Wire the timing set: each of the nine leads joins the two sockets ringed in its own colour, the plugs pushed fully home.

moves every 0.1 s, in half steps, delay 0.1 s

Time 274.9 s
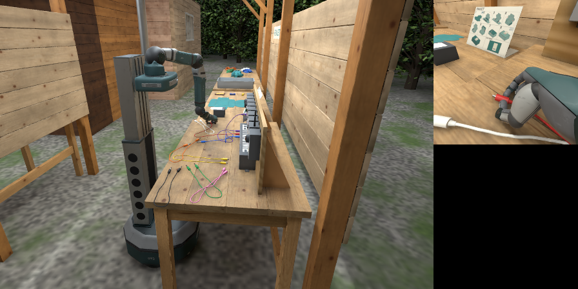C523 R489668748487580558598500521003t517532607i519555609m506545564e464540704

Rt500501499i501497498
Rt501500500i500500501
Rt500498500i500502500
Rt499495502i499504500
Rt499496501
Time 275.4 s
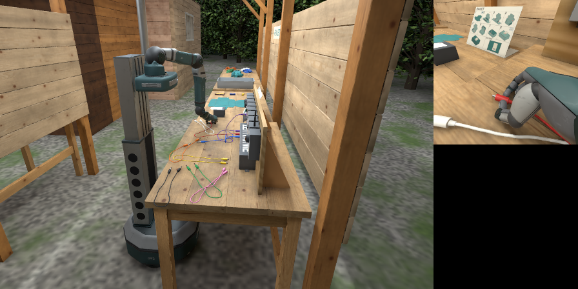C523 R489668748487580558598500521007t518529607i518557609m506545564e464540704

Rt500498500i500504500
Rt500503498i499504499m500499505
Rt500504499m500500506
R500502500496496499500i500502499m500500506
R499504499487490497500m500500502
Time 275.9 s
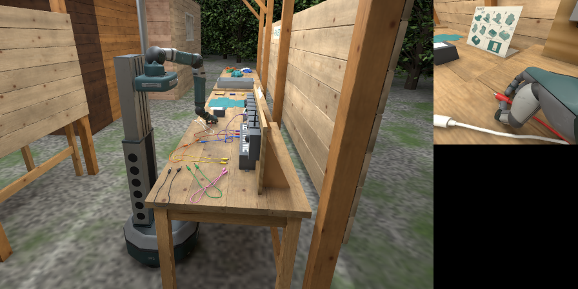C523 R489669748487581557598500522008t517530607i518563608m506544570e464540704

R499504499483486495500m500500502
R499504499483486495500m500500502
R500502500486488495500
hold
R499502499497498500500
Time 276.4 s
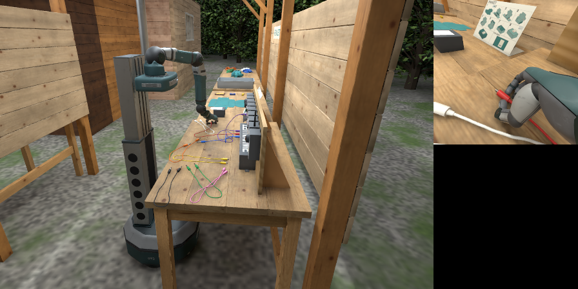C523 R489669748485588545595500532007t519531606i518563607m506544572e464537704

hold
Rt499504500i500495500m500500502
hold
hold
R500504500t500499499i500500499
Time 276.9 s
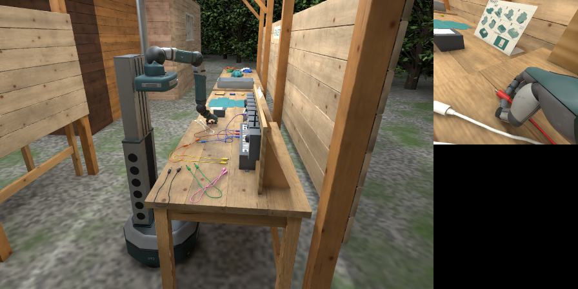C523 R489669748485588545595500532004t518534607i518560608m506544574e464537704

Rt500502498i501498498m500500499
Rt500504498i501496498m500500497
hold
Rt500504499i500495499m500500497
Rt500504499m500500497
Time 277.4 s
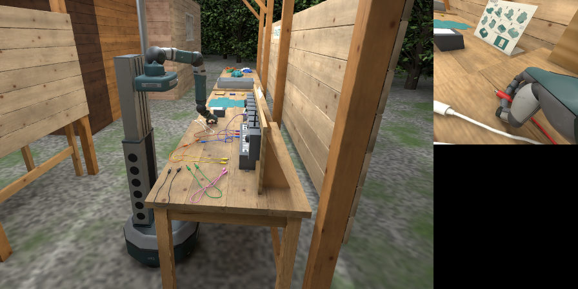C523 R489669748485588545595500532002t518534606i518559607m506544570e464537704

Rm500500497
Rt501505498i501495498m500500497
R499488499t501508496i502492496m500500497
R499460499t501510495i502490495m500500497
R501430501501502501500t501509497i501492496m500500497
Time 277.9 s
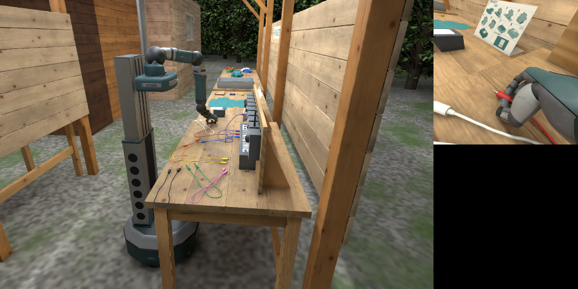C523 R489666748485588545595500532001t518535605i519559607m506544566e464534704

R506412500502504504500t501507497
R516412491505518512500t501506498i501494497m500501498
R536420478512540529500t501507497i501492496
R552436469517558542500t502509496
R562448464520568547500t502510496i502490495
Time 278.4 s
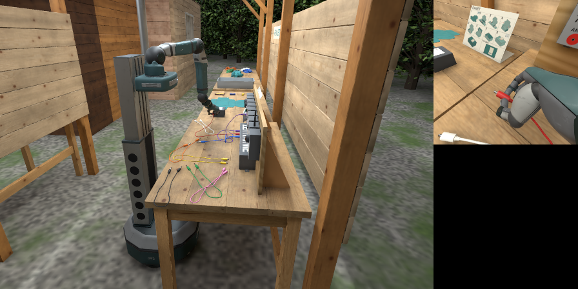C523 R497644743483579558598520502002t518535605i518559607m506545563e467513700

R563458462521572545500t502510495
R561460461521574545500t502510495i502489494
R561458461522576544500
R563456462521576543500
R563456462519576541500
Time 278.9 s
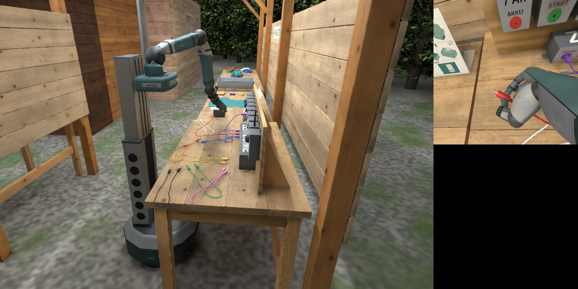C523 R511634736498563578571556456001t518535605i518558608m506545563e472501691

R563456462518578540500
R562458464518578537500
R563458465516578536500
R563468471512566529500
R567488476507546519500
